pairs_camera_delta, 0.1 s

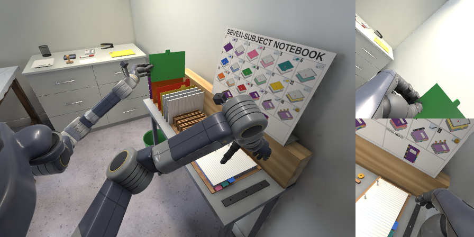R 188 112 541, -17 70 69, 90 -18 41, 96, tips 15 -12 123, 21 106 124, 4 106 125, -13 107 122, -28 104 102. L -143 -277 935, 81 -37 45, 58 55 -60, 0, tips 16 -42 124, 21 -53 126, 5 -51 124, -13 -49 121, -27 -48 108. Base. Camera 594, -1 -80 -60

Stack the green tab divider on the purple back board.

R: position x=+0 y=+0 z=+0 | L: position x=+11 y=-2 z=-35 rotation rx=+7.9 ry=-1.3 rz=+3.3 thumb thumb_x=+5 thumb_y=-39 thumb_z=-24 index index_x=-2 index_y=+27 index_z=-15 middle middle_x=+0 middle_y=+9 middle_z=-5 ring ring_x=+1 ring_y=+3 ring_z=-1 little little_x=+0 little_y=+0 little_z=+0 | base forward=+0 left=+0 turn_left=+0.0
